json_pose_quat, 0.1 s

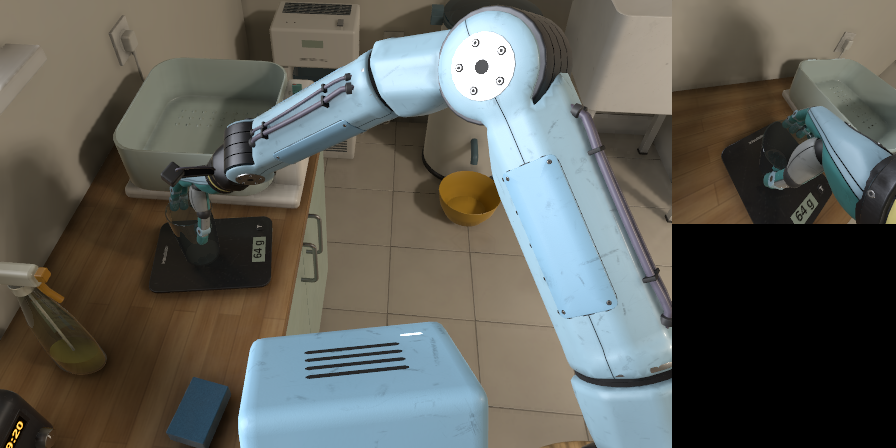R 645 549 912, -23 25 -94, 74 67 0, 79, tips 15 2 125, 21 96 125, 4 95 125, -12 92 122, -28 94 108. Camera 62 223 1598, 66 8 -75, 10 -99 -1
{"arm": {"position": [0.645, 0.549, 0.912], "rotation": [0.157, -0.400, -0.900, -0.069], "gripper": 0.079, "thumb": [0.015, 0.002, 0.125], "index": [0.021, 0.096, 0.125], "middle": [0.004, 0.095, 0.125], "ring": [-0.012, 0.092, 0.122], "little": [-0.028, 0.094, 0.108]}}

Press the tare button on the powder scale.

{"arm": {"position": [0.646, 0.549, 0.913], "gripper": 0.083, "thumb": [0.015, -0.002, 0.125], "index": [0.021, 0.098, 0.125], "middle": [0.004, 0.098, 0.125], "ring": [-0.012, 0.098, 0.122], "little": [-0.028, 0.098, 0.106]}}
